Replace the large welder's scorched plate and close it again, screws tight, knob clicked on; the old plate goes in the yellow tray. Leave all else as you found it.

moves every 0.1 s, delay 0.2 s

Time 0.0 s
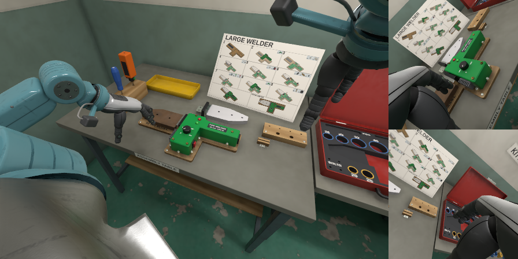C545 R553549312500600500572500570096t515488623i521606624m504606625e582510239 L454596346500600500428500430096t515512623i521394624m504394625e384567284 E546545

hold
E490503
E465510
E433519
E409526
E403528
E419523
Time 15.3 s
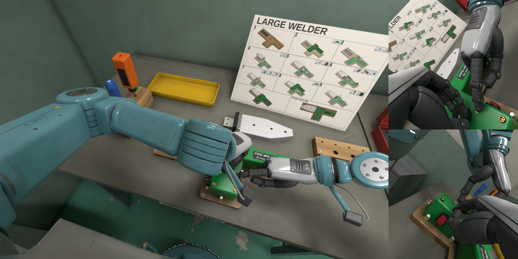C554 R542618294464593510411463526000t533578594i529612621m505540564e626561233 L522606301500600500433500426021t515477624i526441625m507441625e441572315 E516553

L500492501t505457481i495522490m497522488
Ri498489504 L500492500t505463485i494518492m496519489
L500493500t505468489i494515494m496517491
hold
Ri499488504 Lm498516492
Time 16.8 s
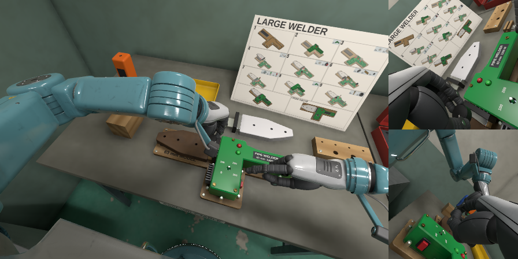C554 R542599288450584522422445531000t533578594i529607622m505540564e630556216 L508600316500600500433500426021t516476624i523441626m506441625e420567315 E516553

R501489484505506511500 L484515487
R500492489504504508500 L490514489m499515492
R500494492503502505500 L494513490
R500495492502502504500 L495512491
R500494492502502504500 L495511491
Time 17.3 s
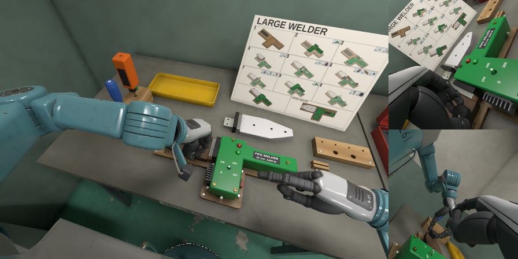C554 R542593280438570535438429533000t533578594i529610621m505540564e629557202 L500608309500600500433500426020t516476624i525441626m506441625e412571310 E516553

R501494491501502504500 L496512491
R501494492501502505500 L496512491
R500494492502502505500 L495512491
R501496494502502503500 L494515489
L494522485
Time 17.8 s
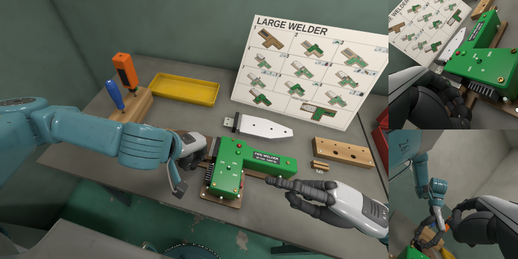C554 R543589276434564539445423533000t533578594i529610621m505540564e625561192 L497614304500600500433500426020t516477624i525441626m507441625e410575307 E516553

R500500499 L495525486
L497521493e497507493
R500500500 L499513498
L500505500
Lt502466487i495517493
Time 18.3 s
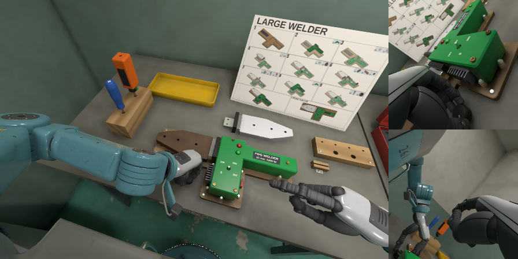C554 R543588275433562541447422532000t533578594i529610621m505540564e625561191 L495625299500600500433500426020t516477624i525442625m507441625e408579303 E516553

Lt503462485i495519492m498517491
Lt504458482i495521491m498519490
L500504501t502477494i498511496m500510495
L500504501t501501500i501500500m502501500
Lt500501500i501499500m500499500
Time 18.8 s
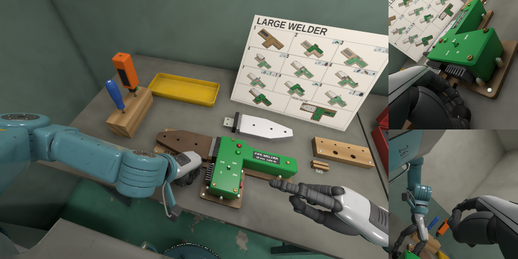C554 R543588275433562541447422533000t533578594i529610621m505540564e625561191 L495625299500600500433501426021t516477624i524441625m506442625e408580303 E516553

Lt500501500i500498500m501498500
Lt500501500i500498500m501497500
L500501500t500502500i500498500m501497500
Lt500505500i500488500m500488500
Lt500508500i500480499m500484500
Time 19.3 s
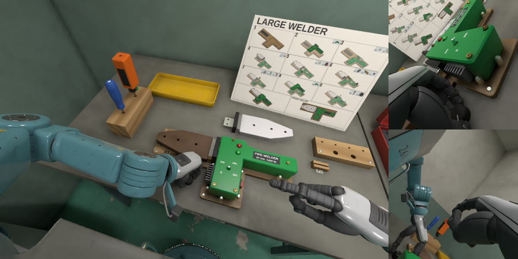C554 R543588275433562541447422533000t533578594i529610621m505540564e625561191 L495626299500600500433500426027t515480625i525439626m507438625e408580303 E516553

Lt500509500i499476498m500484500
Lt500505500
Lt500500499i499497500m500495500
Lt500498500i500504501m499496500
L501490502496500504500t500504500i500500501m499490500
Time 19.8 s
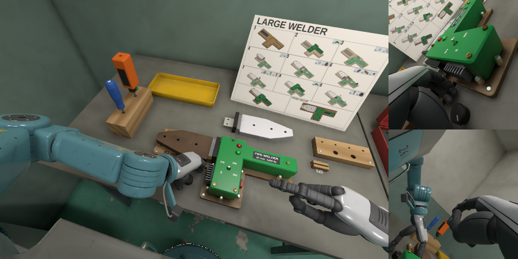C554 R543588275433562541447422533000t533578594i529610621m505540564e625561191 L495626299500600500433500426056t515489624i524414624m507421625e408580303 E516553

L502477503491501509500t500507500i500495501m499487500
L500466511490510510500m499487499
L497460521490520507500m499489499
L490453531493523502500m500494500
L485448536496523497500m501503501
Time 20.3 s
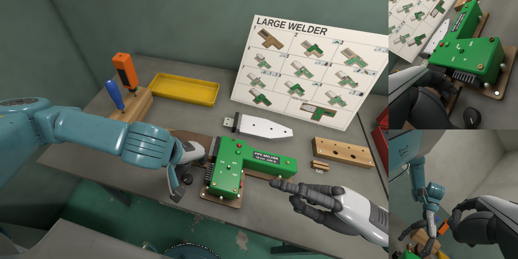C554 R543588275433562541447422533000t533578594i529610621m505540564e625561191 L494613303487598488424482438070t515494624i524412626m506407625e410569310 E516553

L481448539499522495500m501506501
L478450541501520493500
L474453543503519493500
L471457545504518494500
L469462546504518494500
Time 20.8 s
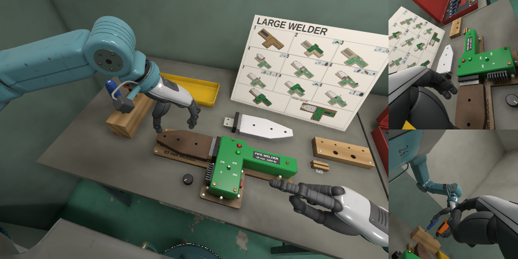C554 R543588275433562541447422533000t533578594i529610621m505540564e625561191 L483586325492599492405490472068t515495624i524412626m507411626e396552307 E516553

L466466547504518495500
L463471548503517497500
L461476550502517498500
L459484549501517499500e519488515
L458492547501516501500e524485517
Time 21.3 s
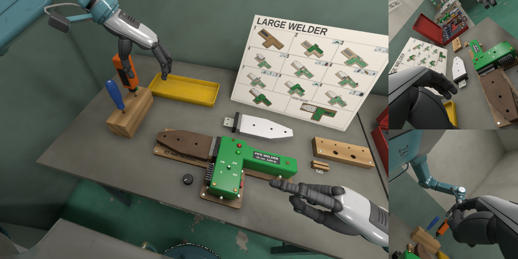C554 R543588275433562541447422533000t533578594i529610621m505540564e625561191 L465568351500600499400500503068t515495624i524412626m507411626e396547308 E516553

L461498542501514501500
L466503535501512501500
L476506523501509501500
L490504510
hold
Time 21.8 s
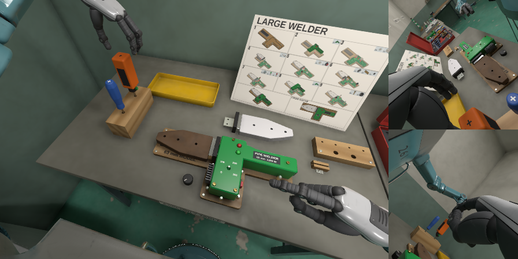C554 R543588274433562541447422533000t533578594i529610621m505540564e625561190 L446566371502600500404502527068t515495624i524412626m507411626e409539316 E516553

L500501500
hold
hold
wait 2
L500501500
hold
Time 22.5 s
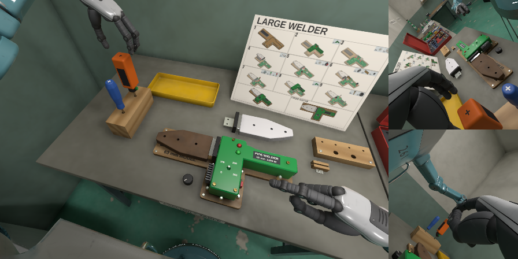C554 R543588274433562541447422533000t533578594i529610621m505540564e625561190 L445566371500600500404500528068t515495624i524412626m507411626e410539316 E516553

hold
L501502499t500498501
L500511497t500494500i500504500m500505500
L499522495
L499532497i500504500m500505500
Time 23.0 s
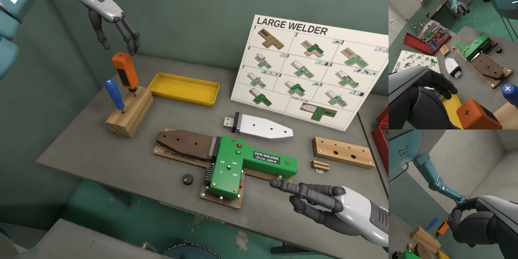C554 R543588274433562541447422533000t533578594i529610621m505540564e625561191 L445569371500600500404500528066t515493625i524413626m507412626e409541316 E516553

L500536499t500496500i500505500m500505500
L500535500t500496500m500505500
L500530500t500496500i500505500m500505500
L500521500t500496500i500505500m500506500
L500513500t500496500i500505500m500506500
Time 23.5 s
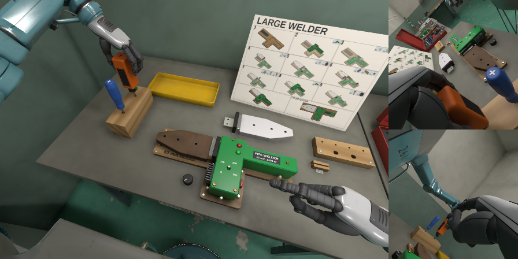C554 R543588274433562541447422533000t533578594i529610621m505540564e625561190 L445586370500600500404500528051t516486624i524420626m507420626e406550314 E516553

L500506500t500496500i500505500m500506500
Lt499501500i500505500m500506500
Li500506500m500501500
Li500506500
Lt501491499i500504499m500505498
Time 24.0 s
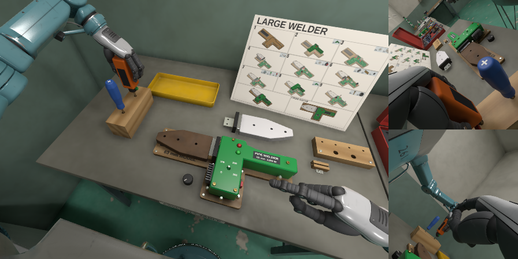C554 R543588274433562541447422533000t533578594i529610621m505540564e625561190 L445590370501600500404501528042t515484624i524427626m507427626e406551313 E516553

Lt502472494i499511497m499514495
L500500500500500501500t504459486i498519494m499520492
Lt504458484i497522493m499522491
Lt505458484i497524493m499524491
L500497500
L500483500t505458483e500489501
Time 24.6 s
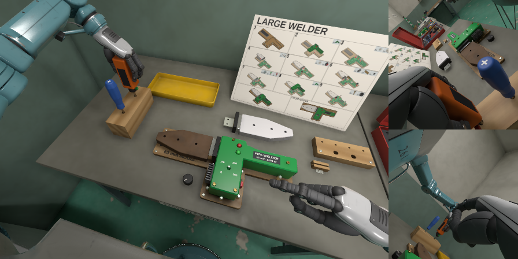C554 R543588274433562541447422533000t533578594i529610621m505540564e625561190 L445590370500600500404500528036t515479624i523429625m506429625e406551313 E516553

L500465500e501481503
L499449500e505475505
L501444498500498500500e505475504
L509456492500486500500e487487494
L518475483500473501500e469501483
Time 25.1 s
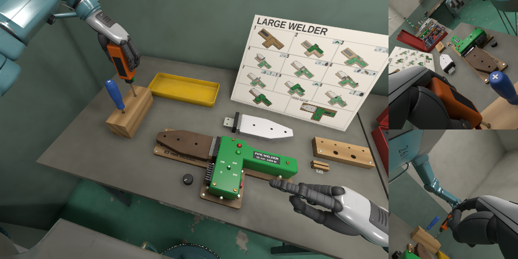C554 R543588275433562541447422533000t533578594i529610621m505540564e625561190 L445574370500600500404500527035t516479624i523429626m506429626e407542315 E516553

L526489475499467500500e464506478
L533493469500466499500
L538497464500466500500
L542499461499467499500
L544499459500467499500
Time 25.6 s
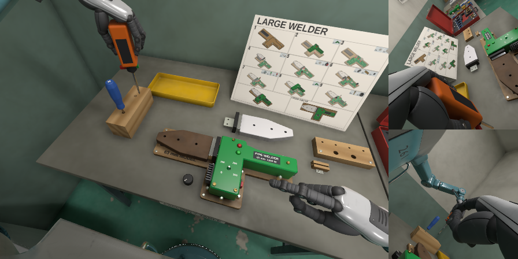C554 R543588275433562541447422533000t533578594i529610621m505540564e625561190 L458563358499600500403499476035t516479624i523429626m506429626e392543305 E516553

L546499457500467499500t503458482i498523492
L548500455499467499500
R499500501 L549500455499467499500
R490500508e498515508 L549500455500468499500
R480500515e495528518 L549500455500470499500e571474529
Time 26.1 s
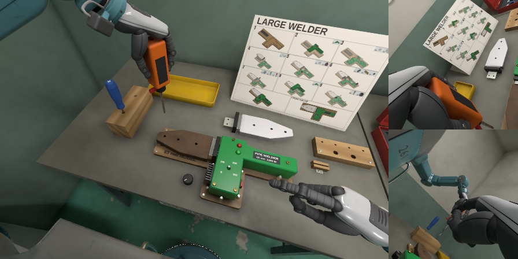C554 R543588275433562541447422533000t533578594i529610621m505540564e625561191 L482564336499600500434499425035t516479624i524429626m506429626e401540312 E516553

R473500521e495531529 L546499458499473499500e573460520
R469499523e496528538 L542498461499476499500e571452507
R470499522e496521542 L538499464499480499500e566453496
R473499520 L534499468500484499500
R481499514e501503524 L523498478500489499500e540472488
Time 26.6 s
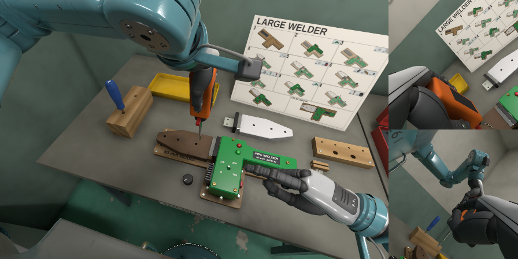C554 R530588284433562541447422532000t533578594i529610621m505540564e622575207 L507564313499600499478499402035t515479624i524429625m506429626e439520319 E516553

Re500499514 L510499490e516480491
hold
hold
hold
L500498499500500500500
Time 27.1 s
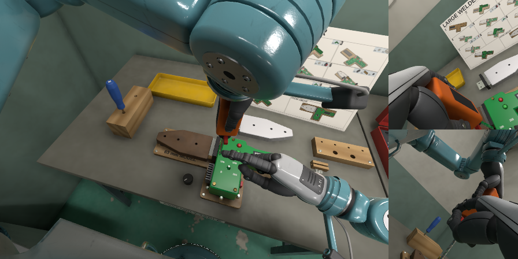C554 R524588289433562541447422533000t533578594i529610621m505540564e623576215 L515564305500600500492500400035t515479624i524429625m506429626e449512316 E516553

hold
hold
hold
hold
R501500505
R502499510
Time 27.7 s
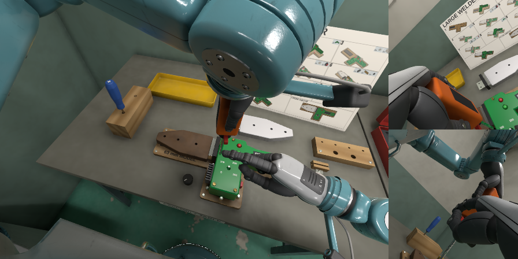C554 R524588289434562541447422533000t533578594i529610621m505540564e623576215 L515564305500600500492500400035t515479624i524429625m506429626e449512316 E516553

R502499512
R501500512
R501500510
R501501508
R501501508
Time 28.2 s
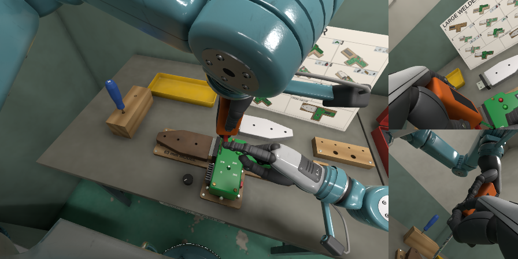C554 R524588294433562541447422532000t533578594i530609621m505540564e621577219 L515564305500600500492500400035t515479624i524429625m506429626e449512316 E516553

R501500506500501500500
R500500500
R500500495
R500500488
R499500484
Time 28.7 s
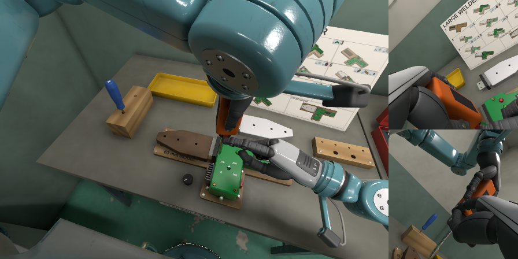C554 R525588296434562542447422533000t533578594i529609621m505540564e621578219 L515564305500600500492500400035t515479624i524429625m506429626e449512316 E516553

R499500489
Re502497499
hold
hold
R516497496500501501500 L500499500
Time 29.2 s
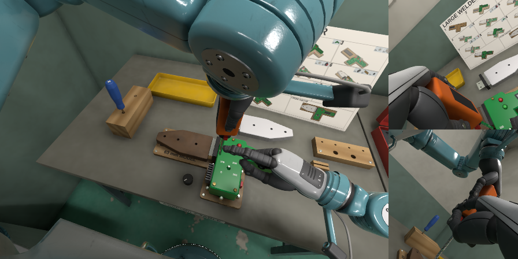C554 R524588291434562542447422533000t533578594i529609621m505540564e622576216 L515564305500600499492499400035t515479624i524429625m506429626e449512316 E516553

R534495492500502501500e500497460
R544494488500503500500e503486455
R547493488501504500500e502482456
R547494489501505500500e499481458 L499501495500502500500e500497498
R547494489501505501500 L497505485500506500500e499490496
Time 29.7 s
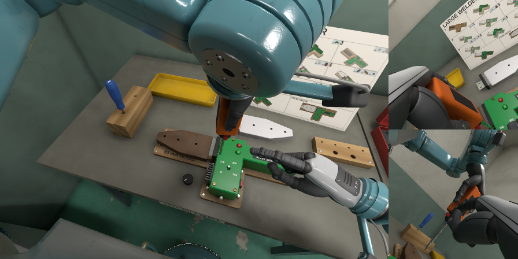C554 R542585287435562545449421535000t533578594i529610621m505540564e623572199 L515564305500600499492499400035t515479624i524429625m506429626e449512317 E516553

R547493488501506501500e488495462 L495508476501509500500e501484493
R552492487501507501500e478511461 L493511471501510501500e504482491
R559492487500507501500e469525465 L493513468501512501500e507487493
R564492485500508501500e467530475 L495511475500509500500e507496497
R564492484500508501500e473528487 L498508489500504500500e504501500
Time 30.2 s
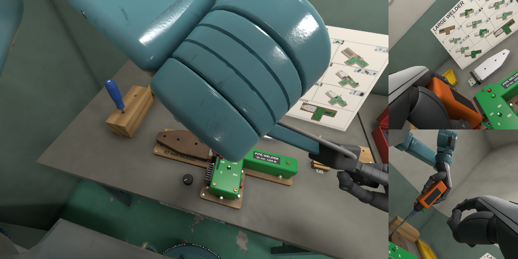C554 R569581281439560553455420539000t533578594i529610621m505540564e614573178 L512569293500600501475501403035t515479624i524429625m506429626e451506313 E516553

R564492485500508501500e484518496 L500505499
R563492486500507501500e495508502 L500501501
R556492487501505501500e500507508
R547494489500504500500
R530496494
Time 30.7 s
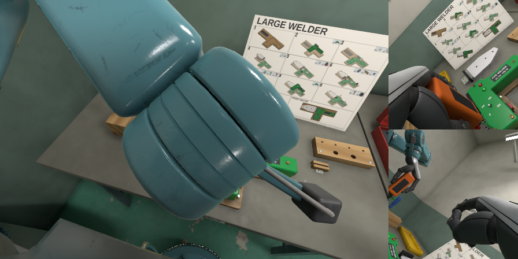C554 R602576273446558561461419543000t533578594i529610621m505540564e607582176 L511572290500600501472501404035t515479624i524429625m506429626e452506313 E516553

R512498498500501500500
hold
hold
hold
hold
R501501500 L500498500
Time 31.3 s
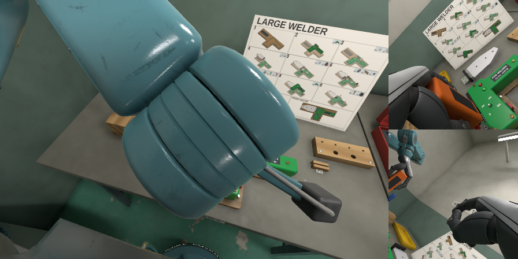C554 R610575272447558562462419544000t533578594i529610621m505540564e608582177 L511572290500600501472501404035t515479624i524429625m506429626e452506313 E516553

hold
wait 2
L500502499
L500507499
L501510499
L501511500
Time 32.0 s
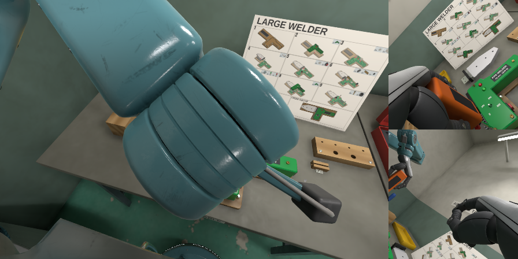C554 R611576272447558562462419544000t533578594i529610621m505540564e608582178 L511573290500600501472501404035t515479624i524429625m506429626e453507313 E516553

L500514500
L499518499
L498516499
R500501502 L497512500
L498510500
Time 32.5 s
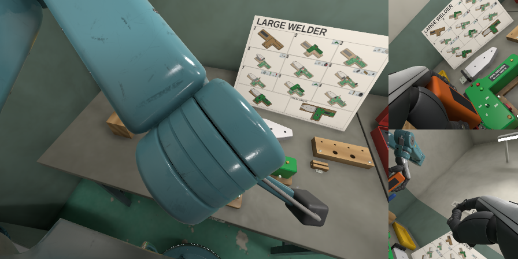C554 R611576272447558562462419544000t533578594i529610621m505540564e608582178 L512576290501600502472502404035t513480623i524430625m506430625e454509315 E516553

L498509499
L498508499
L498507500499500501500
hold
hold
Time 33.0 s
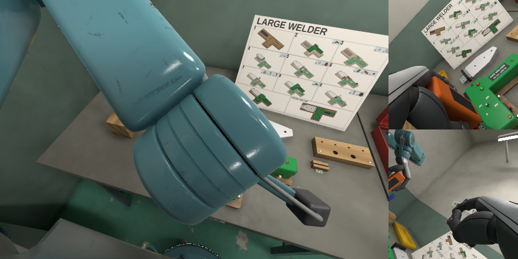C554 R610576272447558562462419544000t533578594i529610621m505540564e608582178 L512575290501600501472502404035t514480623i524430625m506430625e454508314 E516553

hold
L499507499
hold
hold
L498507499
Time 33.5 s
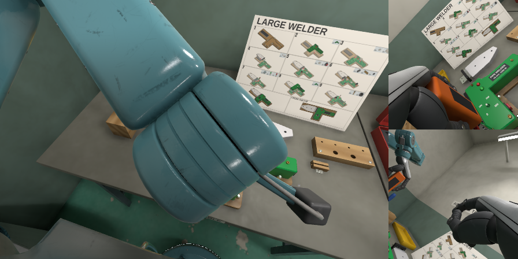C554 R610576272447558562462419544000t533578594i529610621m505540564e608582178 L512575290501600501472502404035t514480623i524430625m506430625e454508314 E516553

hold
hold
hold
hold
L499507500
